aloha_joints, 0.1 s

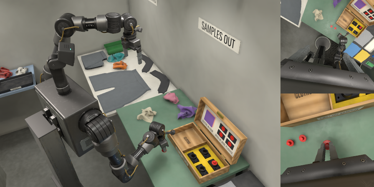R joints 5 1 -3 108 -11 -104 33, 464 -240 83, 17 -5 -98, -31 -95 0, 14. L joints 160 -14 -137 75 -26 81 -161, 455 -37 681, 0 0 -100, 0 -100 0, 110. Torso joints 926. Base. Camera -250 -1035 1376, 47 64 -61, 76 -64 -9
[2.791, -0.238, -2.395, 1.302, -0.456, 1.409, -2.818, 1.00, 0.088, 0.013, -0.060, 1.882, -0.199, -1.807, 0.568, 0.13, 0.926, 0.000, 0.000, 0.000]

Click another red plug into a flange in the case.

[2.789, -0.240, -2.397, 1.298, -0.456, 1.411, -2.818, 1.00, 0.161, 0.007, 0.009, 1.832, -0.194, -1.831, 0.491, 0.00, 0.926, 0.000, 0.000, 0.000]
